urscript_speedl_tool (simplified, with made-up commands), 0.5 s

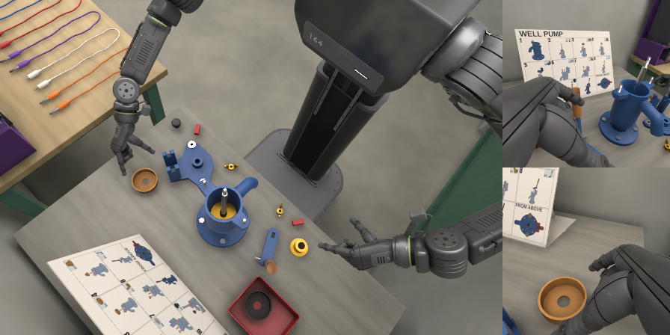R -242 894 377, 44 80 -41, -69 0 -73, 60, tips 19 -9 104, 13 89 104, 5 37 63, -9 35 57, -18 33 53. L 254 696 141, -44 67 60, 80 0 60, 57, tips 13 8 104, 13 -86 105, 6 -37 62, -8 -34 55, -17 -33 50. Base. Camera 962, 9 92 38, 100 -9 0

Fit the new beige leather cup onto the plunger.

right: speedl(in_tool([-0.001, 0.022, 0.040, 0.00, 0.00, 0.00]), a=5)
right: rq_move(64)
right: set_thumb([-0.006, 0.001, 0.000])
right: set_index([0.000, 0.000, 0.000])
right: set_middle([0.000, 0.000, 0.000])
right: set_ring([0.000, -0.002, -0.002])
right: set_little([0.000, 0.000, -0.003])
left: speedl(in_tool([0.000, 0.000, 0.000, 0.00, 0.00, 0.00]), a=5)
left: rq_move(77)
left: set_thumb([0.000, 0.000, 0.000])
left: set_index([0.000, 0.000, 0.000])
left: set_middle([0.000, 0.000, 0.000])
left: set_ring([0.000, 0.000, 0.000])
left: set_little([0.000, 0.000, 0.000])
set_base([0.000, 0.000, 0.000])
